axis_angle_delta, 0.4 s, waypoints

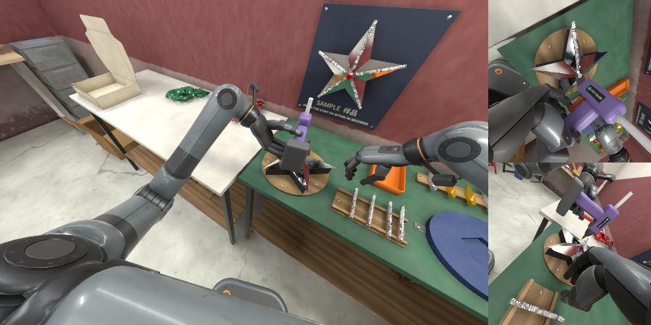R 493 -252 941, -1 -2 -100, 46 89 -2, 19, tips 16 29 123, 25 65 125, 6 64 124, -14 65 121. L 518 -45 1032, -16 -99 3, -7 4 100, 38, tips 17 -22 124, 27 -87 125, 6 -67 125, -14 -68 121. Base. Camera 127 18 1344, 65 15 -75, 23 -97 0

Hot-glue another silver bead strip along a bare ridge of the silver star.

right position: -2.2 -3.0 -3.8; rotation: 0.14 0.06 0.99 13.1; gripper: 2.0; thumb: 0.0 0.0 0.0; index: 0.0 0.0 0.0; middle: 0.0 0.0 0.0; ring: 0.0 -0.1 0.0
left position: 0.0 0.0 0.1; rotation: -0.77 -0.30 0.56 0.3; gripper: 2.3; thumb: 0.1 -1.3 -0.3; index: 0.2 0.7 0.0; middle: 0.0 1.2 -0.4; ring: 0.0 0.1 0.0
